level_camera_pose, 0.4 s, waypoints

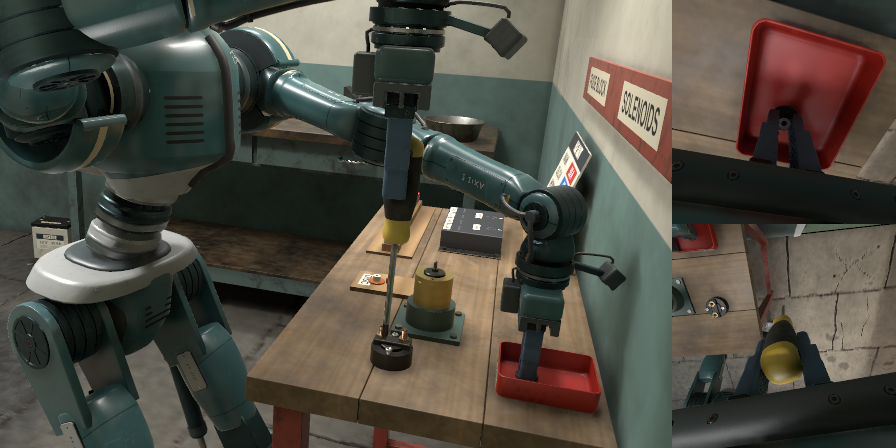R 63 135 584, 0 100 1, -13 1 -99, 29. L 272 409 744, 0 100 1, -24 1 -97, 12. Base. Camera 428, 2 30 96, 100 -6 0
R516534396500600501487501401029 L568602436500600501476501403012 B500500500

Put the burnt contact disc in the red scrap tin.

R516534396500600501487501401000 L568602436500600501476501403030
